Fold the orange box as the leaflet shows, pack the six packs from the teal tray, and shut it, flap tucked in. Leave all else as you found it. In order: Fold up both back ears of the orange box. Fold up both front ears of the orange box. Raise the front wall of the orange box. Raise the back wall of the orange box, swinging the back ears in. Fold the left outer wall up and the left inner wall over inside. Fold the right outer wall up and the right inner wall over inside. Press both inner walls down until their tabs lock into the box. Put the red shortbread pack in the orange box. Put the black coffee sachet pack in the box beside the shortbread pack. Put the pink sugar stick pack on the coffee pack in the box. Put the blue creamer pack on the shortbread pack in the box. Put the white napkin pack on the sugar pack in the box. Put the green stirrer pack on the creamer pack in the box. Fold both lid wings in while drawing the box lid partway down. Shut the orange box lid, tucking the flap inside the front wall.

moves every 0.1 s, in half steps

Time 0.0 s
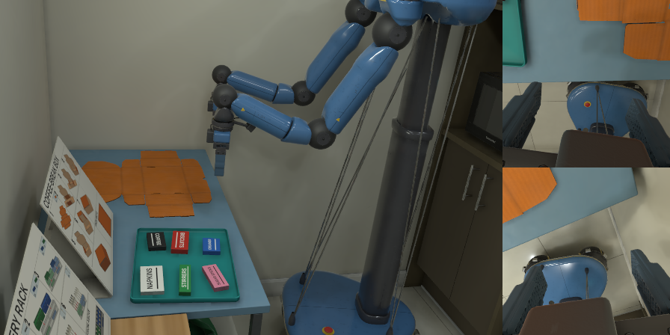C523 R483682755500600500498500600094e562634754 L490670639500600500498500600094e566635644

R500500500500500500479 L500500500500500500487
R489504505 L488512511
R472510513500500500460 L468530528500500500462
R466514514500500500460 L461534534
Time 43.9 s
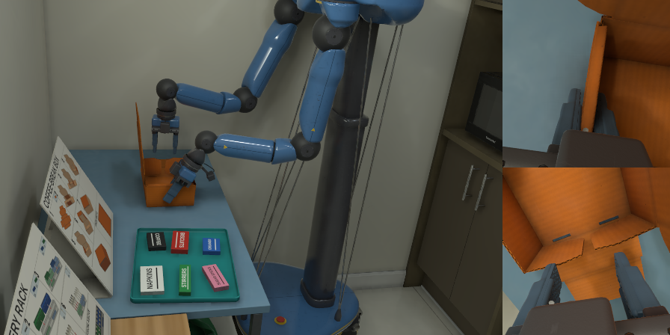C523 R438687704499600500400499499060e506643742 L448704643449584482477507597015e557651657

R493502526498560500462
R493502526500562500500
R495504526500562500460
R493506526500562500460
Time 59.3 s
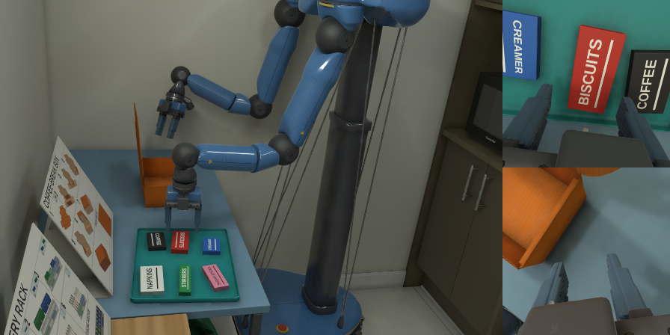C523 R434679721481590460414505551044e521649749 L467702591501600500400501493067e537645630

L500542496500500502500
L500536502500500502478
L500520502
hold
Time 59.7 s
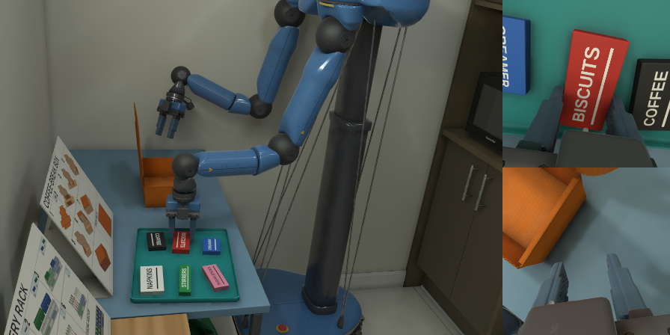C523 R434679722481590460414505551044e521649749 L467708591500600500400500493048e537645630

hold
L500496502
L498452510500506500493
L492408524498514502500
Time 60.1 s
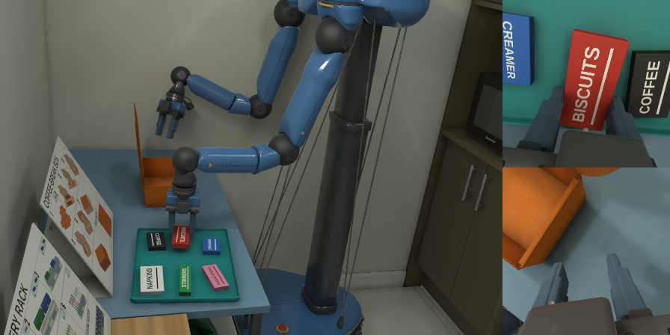C523 R434679721481590460414505551044e521650749 L467701592499600499400499496047e538646630

L486408560498528502500
L479432594498544502500
L473450610498550504500
L471464616500550504500
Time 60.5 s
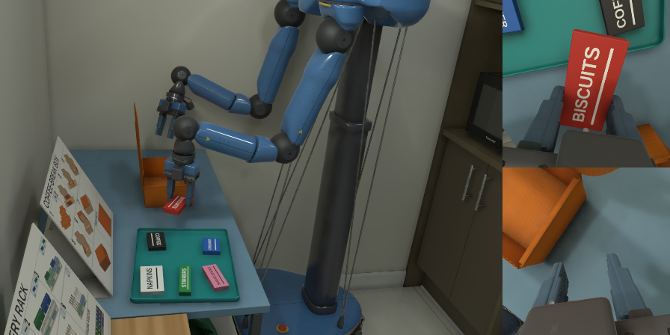C523 R434679721481590460414505551044e521649749 L462686613496600498404497528047e538647636

L471474620500548504500
L471480620502546504500
L471488620502548500500
L469494622502550498500
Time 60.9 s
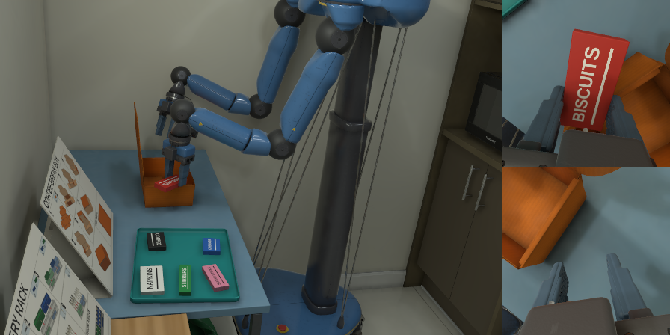C523 R434679721481590460414505551044e521649749 L455683639495600500421496561047e536646643

L469498624500550498500
L467502622500550498500
L467504620500550496500
L467506620500550496500
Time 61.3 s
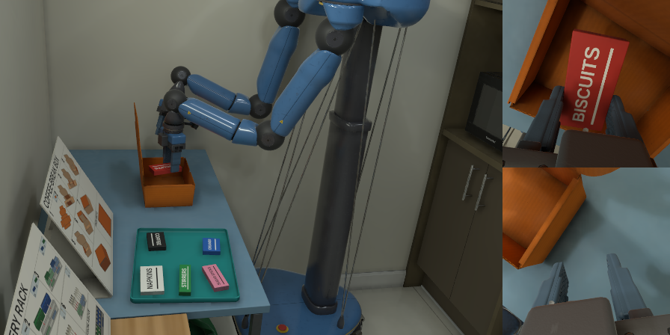C523 R434679721481590460414505551044e521649749 L448684666498600501449498586047e527643651

L467506620498550496500
L471506612498548496500
L483504570500530498500
hold
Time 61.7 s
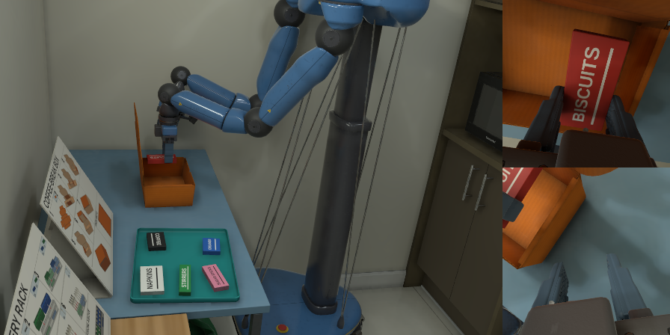C523 R434679722481590460414505551044e521649749 L443686686501600499475501597047e518636661

L500498500
hold
hold
hold
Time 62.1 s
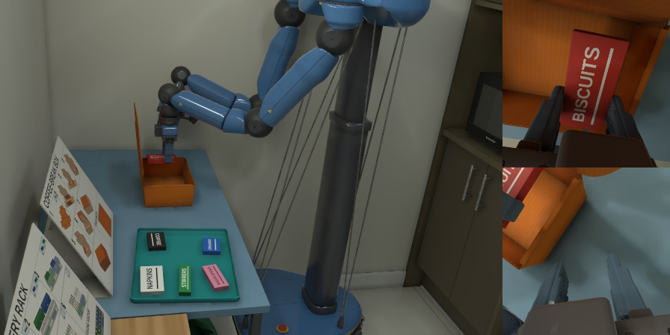C523 R434679721481590460414505551044e521649749 L443685685500600500475500597047e518636661

hold
L498498500
hold
hold
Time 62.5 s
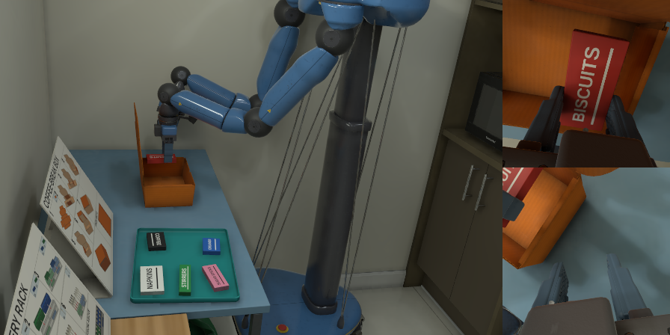C523 R434679721481590460414505551044e521649749 L442685685500600500475500597047e518636661

hold
hold
L502538500
L502578500
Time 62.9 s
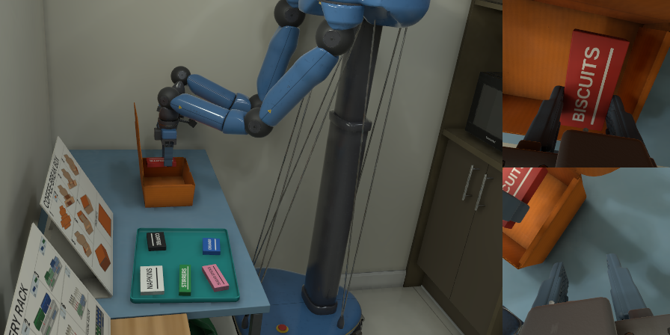C523 R434679721481590460414505551044e521649749 L443691685501600500475500597047e518636661

L502590500
L500582500
L500560500
L500538500500498502515
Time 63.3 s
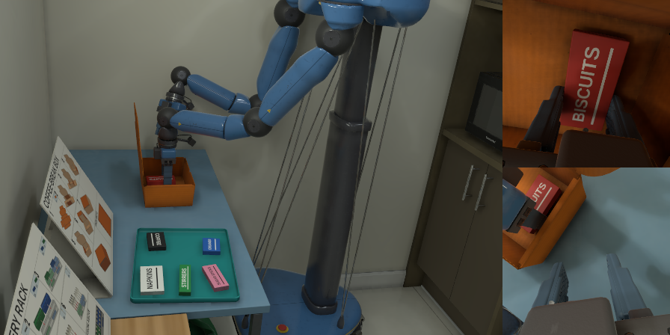C523 R434679721481590460414505551044e521649749 L443706685501600500475500597047e518636661

L500518500500498502511
hold
hold
hold
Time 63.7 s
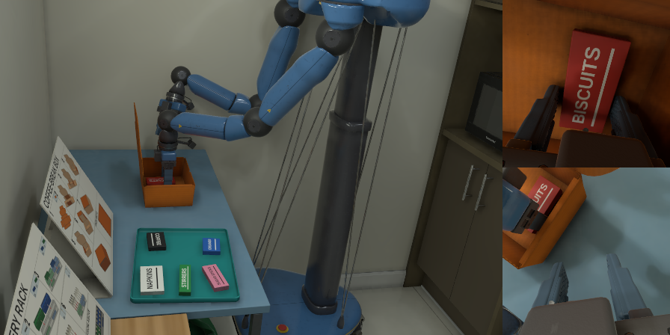C523 R434679721481590460414505551044e521649749 L443709685500600500474500597058e518636661

hold
L502490500
L502448500
L502406498
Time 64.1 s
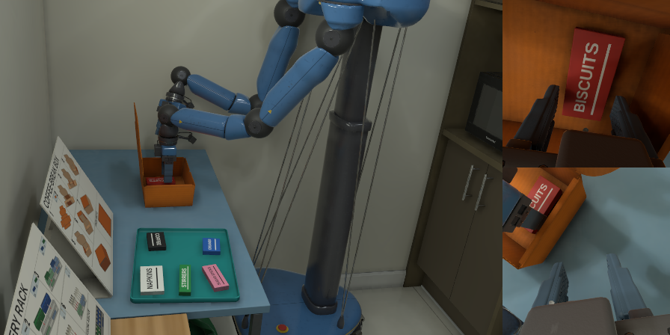C523 R434679721481590460414505551044e521649749 L443704685500600500474500597058e519637661

L506398480500490500500
L512412454500478500503
L517440422502464500500
L525470396502452502506
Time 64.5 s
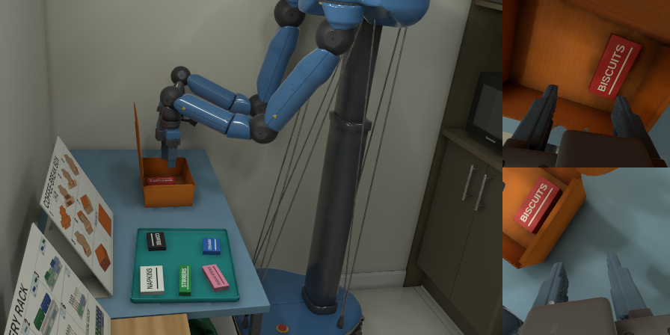C523 R434679722481590460414505551044e521649749 L445685675499600501459499591061e522640656

L527486384502448502500
L527492384500446502503
L525496384500446502500
L523498384500446502503
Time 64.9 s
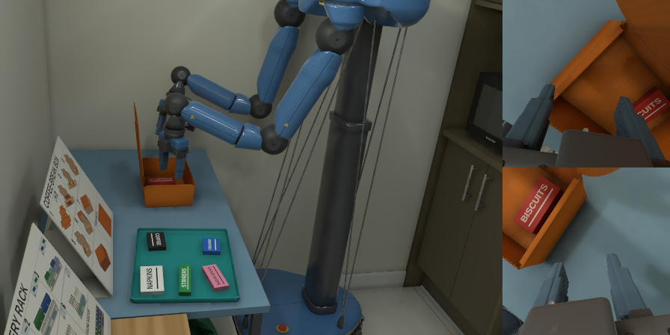C523 R434679721481590460414505551044e521649749 L451683647496600501423496564071e530644647

L519502384500444502500
L513506384498444500504
L507512382498444498500
L499516384500446498500
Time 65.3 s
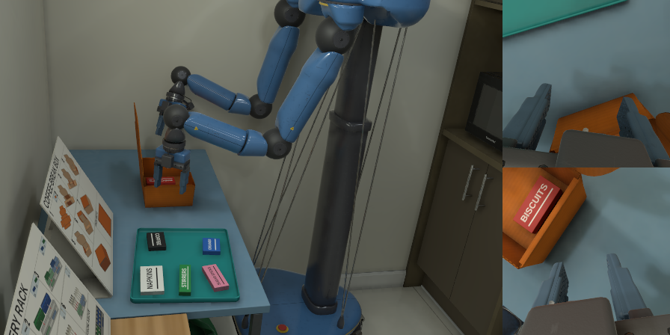C523 R434679721481590460414505551044e521649749 L453685621496600499403496525074e532645639

L493522386500446498500
L487524386500446496500
L481524386502446496500
L479520396502450496500
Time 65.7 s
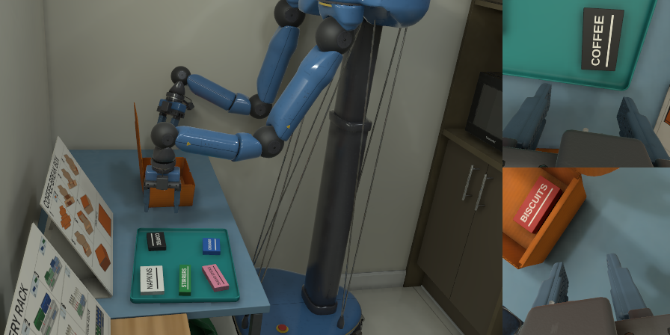C523 R434679721481590460414505551044e521649749 L451689598499600500401499489074e525640629

L487512436500470498500
L496504480498490500500
hold
hold
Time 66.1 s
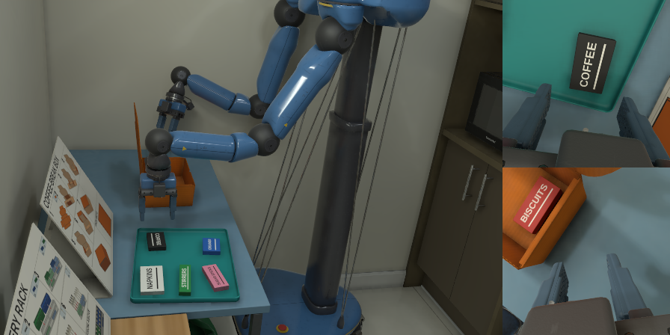C523 R434679721481590460414505551044e521649749 L449691590500600500403500475074e521637624

L500498502
hold
L500516492500500500496
L502542480502502500500
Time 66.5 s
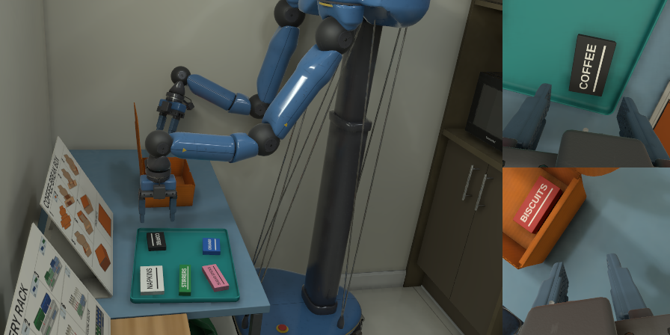C523 R434679721481590460414505551044e521649749 L449694589500600500403500475074e521637624

L504556476502502500495
L504554480500500500505
L502546490
L500540496
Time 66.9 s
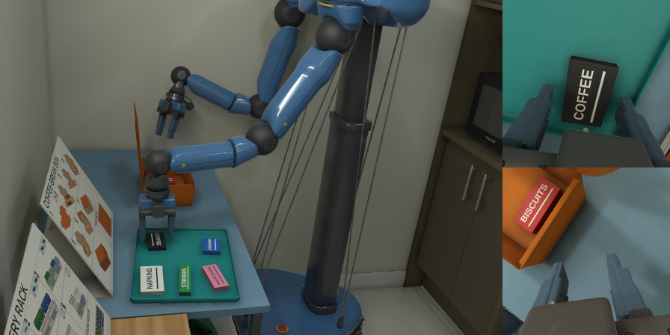C523 R434679721481590460414505551044e521649749 L450706585501600500403501476069e520635622

L500530500500500502474
hold
L502502500
hold
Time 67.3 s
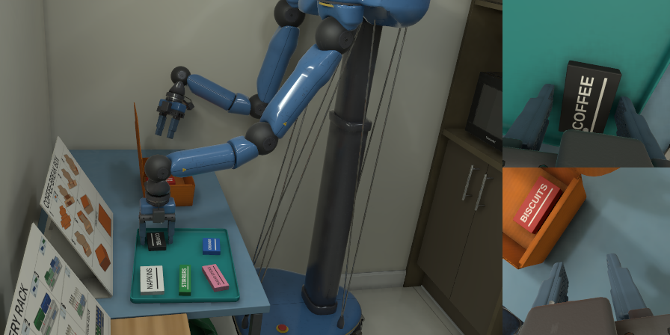C523 R434679721481590460414505551044e521649749 L450708585500600500403500476061e520635621

hold
hold
hold
hold
L500474506500504500493
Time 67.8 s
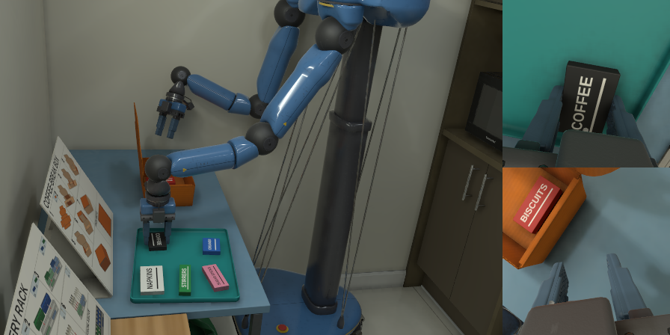C523 R434679721481590460414505551044e521649749 L450708586500600500403500476049e520635621

L500428514498510500504
L504408538498526500500
L509420570498546500500
L511440592496560502500
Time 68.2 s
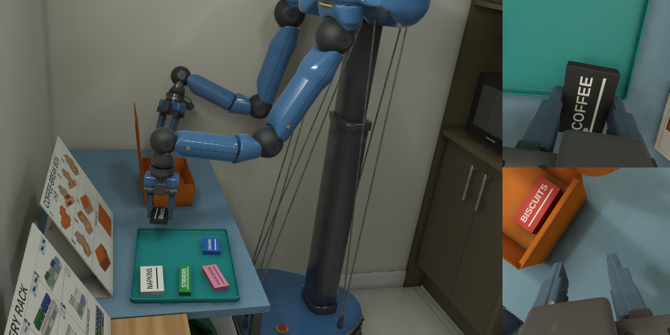C523 R434679721481590460414505551044e521649749 L451690597498600498400498502049e524639627

L509454602496566502500
L505462606496566502500
L501468610498566502500
L497476614500564502500
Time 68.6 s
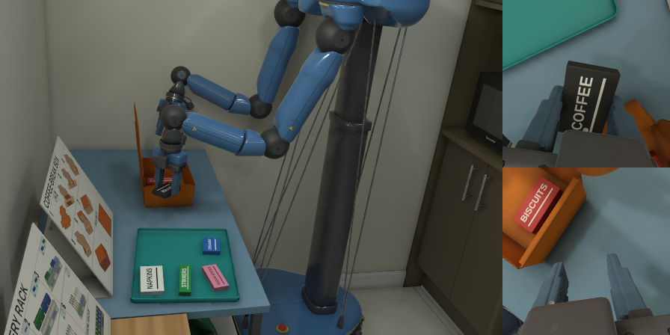C523 R434679721481590460414505551044e521649749 L452682621495600497414497550049e530644637

L493484616500562502500
L487494616500564498500
L481506616502566494500
L477516612502564492500
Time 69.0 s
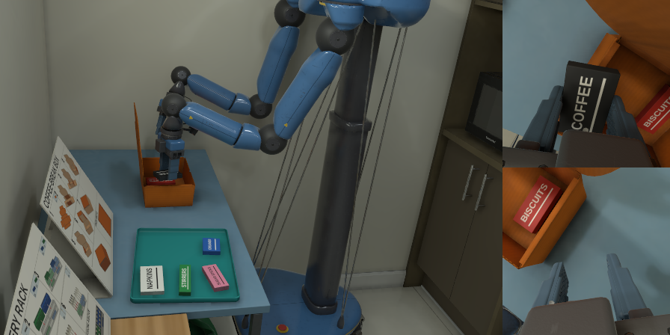C523 R434679721481590460414505551044e521649749 L448682646496600500448498585049e529644645

L475522610500564492500
L481518584500550494500
L492508540500524498500
hold
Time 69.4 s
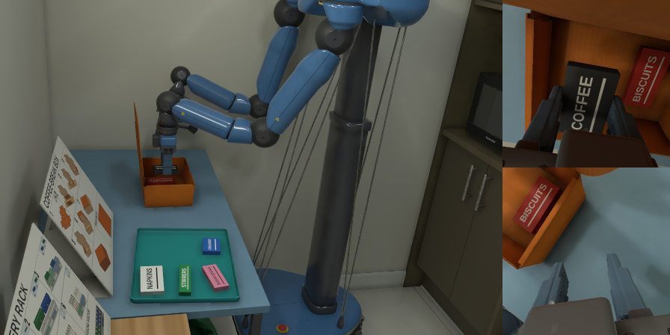C523 R434679722481590460414505551044e521649749 L445685661500600499475501597049e523641651

hold
hold
hold
L498540500
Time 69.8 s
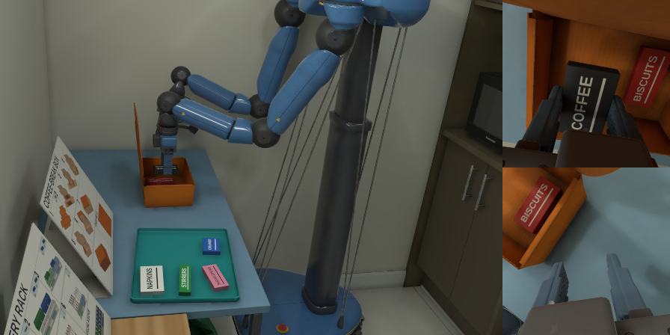C523 R434679721481590460414505551044e521649749 L445685660500600500475500597049e524641651

L498578500
L500588500
L500582500
L502562500
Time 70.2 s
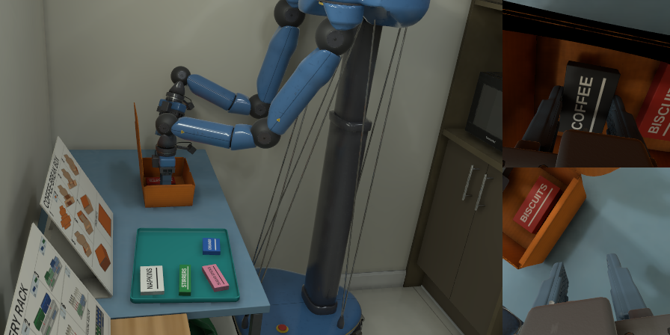C523 R434679721481590460414505551044e521649749 L445705660500600500475500597049e524641651

L502538500500500500514
L500516500500500500511
hold
L500500500
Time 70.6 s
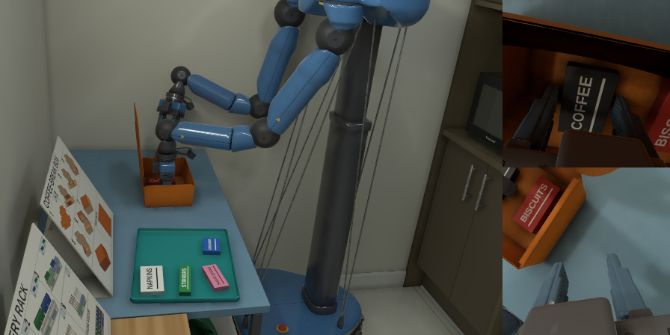C523 R434679721481590460414505551044e521649749 L445709660500600500475500597060e524641651

L502492500
L500448500
L502402496
L510394478500508502500
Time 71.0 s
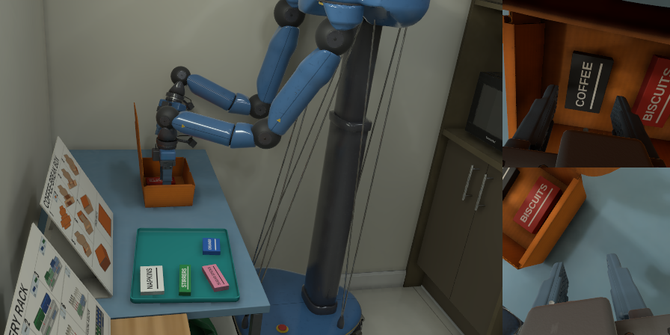C523 R434679721481590460414505551044e521649749 L445697660500600500475500597060e525641650

L520408454498516502505
L531440422496528504500
L541470396496536506500
L545488386496540506500
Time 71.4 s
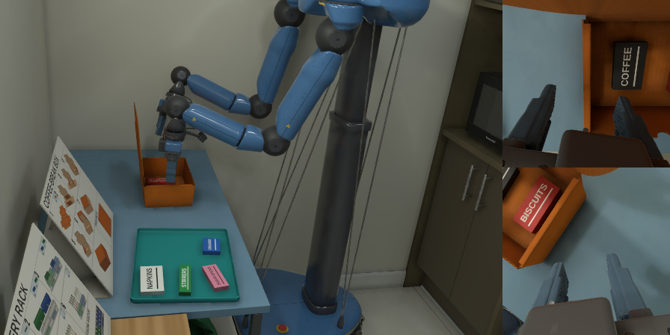C523 R434679722481590460414505551044e521649749 L451683644495600499494501600065e532645645

L547496386496540504500
L549500386498540502500
L549504388498540500500
L549508388498538498500
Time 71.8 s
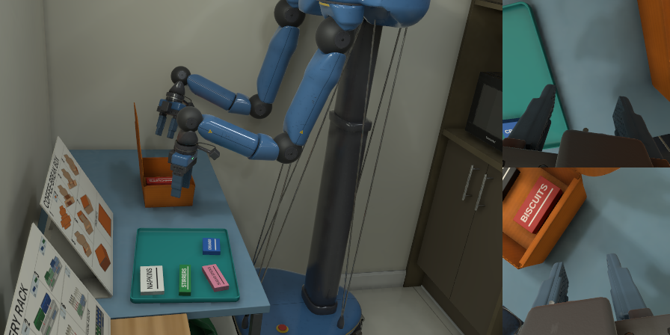C523 R434679721481590460414505551044e521649749 L463683616493600500529502596065e540647639

L551512388498538498503
L551512388498538498500
L551512388498538496500
L551512386498538496500
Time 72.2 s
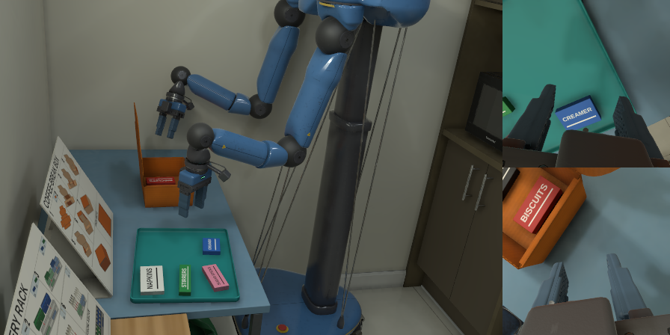C523 R434679721481590460414505551044e521649749 L474686591494600501555502583068e543648632

L551512388498538496503
L551512388498538496496
L551512388496538496500
L551512388496538496500
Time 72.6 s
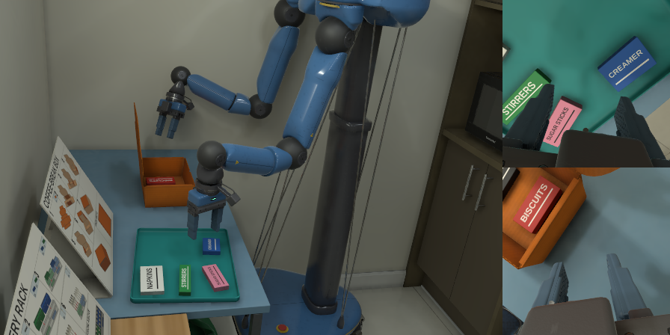C523 R434679721481590460414505551044e521649749 L485689567497600502577501564065e543645623

L551512388496538496505
L549510386496538496514
L547508396496536496500
L531504436498522498500
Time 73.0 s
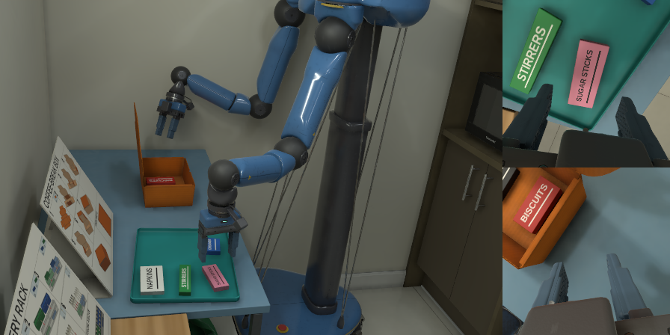C523 R434679721481590460414505551044e521649749 L495691546500600501590500543072e541641610

L510502478498508500492
hold
L500498502
hold
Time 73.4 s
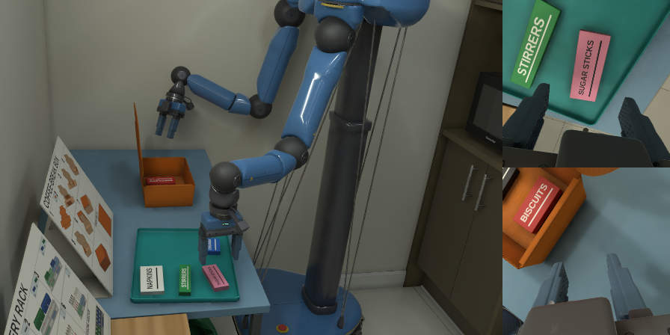C523 R434679722481590460414505551044e521649749 L496691543500600500592500539076e541640609

hold
hold
hold
hold
hold
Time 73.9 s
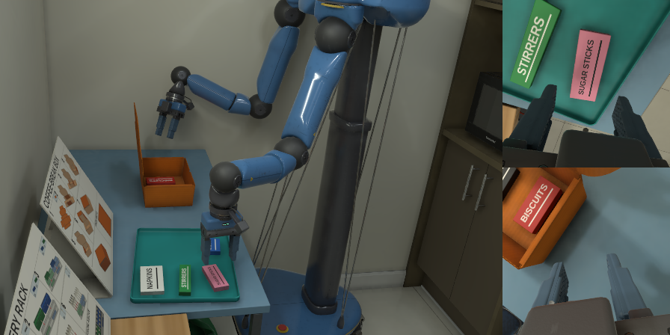C523 R434679721481590460414505551044e521649749 L496691543500600500592500539064e541640609

L496528512
L492556520500498500497
L494558518500498500507
L498548510
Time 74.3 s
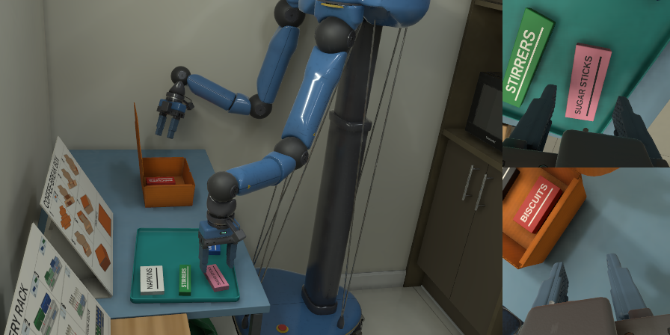C523 R434679721481590460414505551044e521649749 L495701546500600500592500540064e541641611

L500544506
L500536502500500500473
L500520500
L500506500
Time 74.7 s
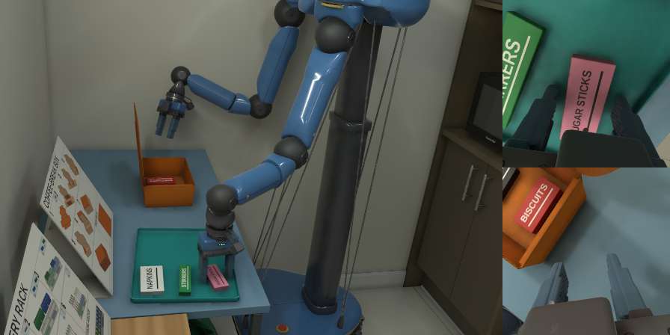C523 R434679721481590460414505551044e521649749 L495708547500600500592500540061e541641611

hold
hold
hold
L498492502
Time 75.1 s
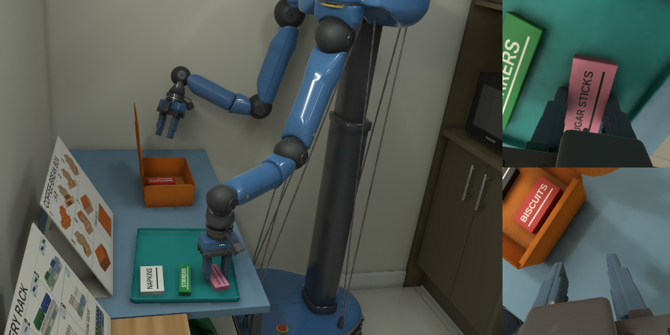C523 R434679721481590460414505551044e521649749 L495709547500600500592500540039e541641611

L494452512500496500493
L486412528502488502500
L470416560502476504500
L457440588504466504500
